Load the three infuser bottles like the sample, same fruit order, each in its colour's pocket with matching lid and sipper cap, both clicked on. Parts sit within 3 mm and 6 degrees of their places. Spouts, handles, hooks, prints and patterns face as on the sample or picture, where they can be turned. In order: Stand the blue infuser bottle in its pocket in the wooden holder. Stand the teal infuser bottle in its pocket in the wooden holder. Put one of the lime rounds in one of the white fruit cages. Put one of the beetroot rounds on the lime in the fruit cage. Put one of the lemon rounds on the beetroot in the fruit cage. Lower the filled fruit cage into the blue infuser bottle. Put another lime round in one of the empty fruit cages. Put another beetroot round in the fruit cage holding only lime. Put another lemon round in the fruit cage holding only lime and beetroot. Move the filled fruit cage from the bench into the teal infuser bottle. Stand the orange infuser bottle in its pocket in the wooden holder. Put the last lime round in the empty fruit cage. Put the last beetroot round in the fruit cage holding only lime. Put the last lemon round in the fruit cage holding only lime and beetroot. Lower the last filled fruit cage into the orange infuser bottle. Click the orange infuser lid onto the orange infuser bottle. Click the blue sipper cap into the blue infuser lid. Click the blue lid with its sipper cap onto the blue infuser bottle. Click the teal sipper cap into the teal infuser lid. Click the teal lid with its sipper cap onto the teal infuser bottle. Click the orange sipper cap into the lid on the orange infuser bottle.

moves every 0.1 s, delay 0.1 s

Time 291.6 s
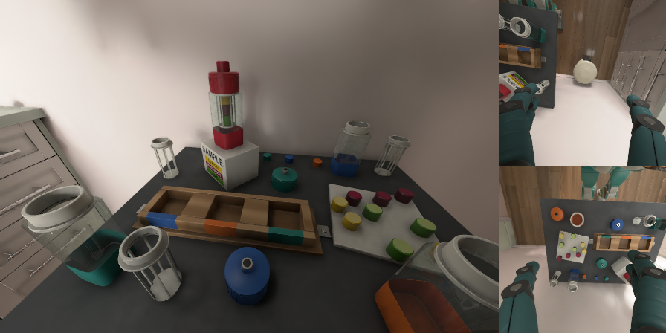C533 R546477282500600500400500507126t500425646i512574647m488574647e612446264 L403485316501600500400501506126t500575645i512426647m488426647e374446250 E504533

L500500500
Rt500501500i500499500m500499500
R501502503t500510500i500490500m500490500
R503506508500501500500t500512500i500488500m500488500e502499498
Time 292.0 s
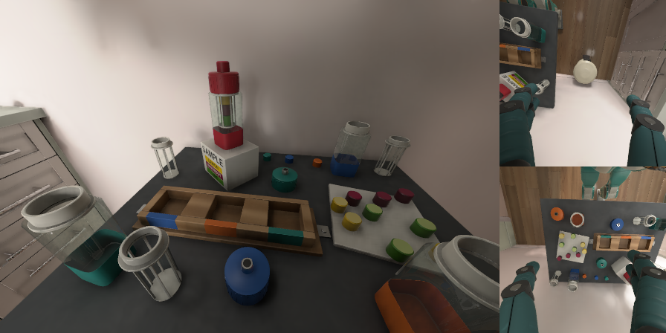C533 R546477282500600500400500506126t500426646i512573647m488573647e612446264 L403485316501600500400501506126t500575645i512426647m488426647e374446249 E504533

R506514517t500511500i500489500m500489500e505497495
R509520527500502500500t500508499i500490499m500490499e505496494
R511525535500503500500t500506500i500489500m500489500e503503498
R513529540501503500500t500506500i500489500m500489500e501512503
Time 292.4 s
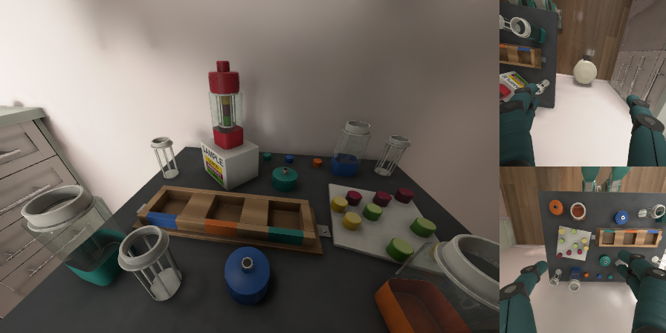C533 R549483291500600499400500509101t500440646i512558647m488558647e614445262 L403484316501600500400501506126t500575645i512426647m488426647e374446250 E504533

R514532542501503500500t500506500i500488500m500488500e499518506
R514531543501504500500t500507500i500489500m500489500e496518508
R514530543501504500500t500508500i500489500m500489500e493516509
R515531543500503500500t500508500i500490500m500490500
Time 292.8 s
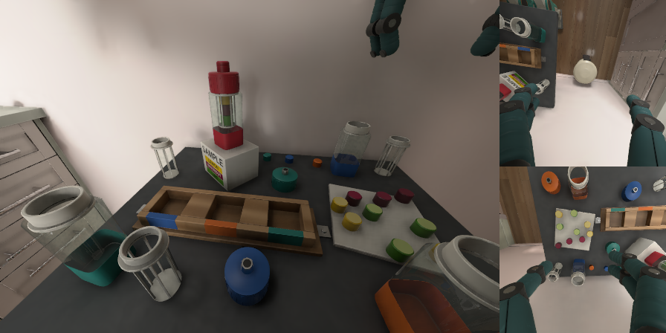C533 R555497309500600499401500515081t500447646i512544647m488544647e613452264 L403484316501600500400501506126t500575645i512426647m488426647e374446249 E504533

R514530543501503500500t500509500i500495500m500495500
R514531543501503499500t500509500i500496500m500496500
R514530543501503499500t500509500
R513529541501504500500t500499500i500497500m500497500
